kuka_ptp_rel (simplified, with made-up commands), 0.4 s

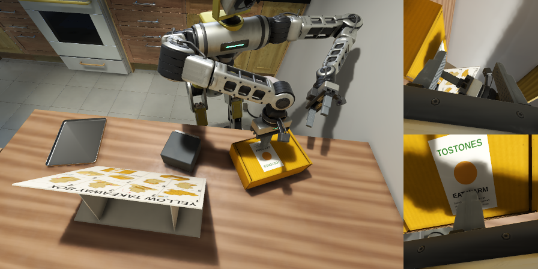R joints 115 11 -112 86 -73 72 67, 487 -11 104, 17 0 -98, 3 -100 0, 0. L joints 102 80 -116 130 -37 -11 36, 471 173 172, 75 -65 -11, 14 0 99, 70. Torso joints 355. Base. Camera 725 -311 660, -51 15 -85, 27 96 1

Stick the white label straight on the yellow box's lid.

R: PTP_REL {A1 0.02, A2 -0.10, A3 -2.20, A4 3.11, A5 -0.66, A6 -3.00, A7 2.54}
L: PTP_REL {A1 0.08, A2 -0.09, A3 -0.02, A4 -0.15, A5 0.11, A6 0.08, A7 0.02}
